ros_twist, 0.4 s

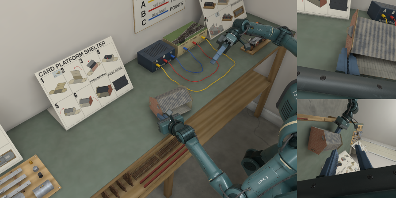R 472 -88 1120, 26 86 -44, -27 50 82, 40. L 622 158 907, 80 -49 -35, -53 -85 -1, 1. Base. Camera 245 936 1894, 34 -61 -71, -88 -47 -2

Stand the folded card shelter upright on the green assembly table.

right_twist: {linear: {x: 0.000, y: 0.000, z: 0.000}, angular: {x: 0.00, y: 0.00, z: 0.00}}
right_gripper: {position: 0.040}
left_twist: {linear: {x: 0.002, y: 0.000, z: -0.008}, angular: {x: 0.00, y: 0.00, z: 0.00}}
left_gripper: {position: 0.003}
cmd_vel: {linear: {x: 0.000, y: 0.000}, angular: {z: 0.000}}
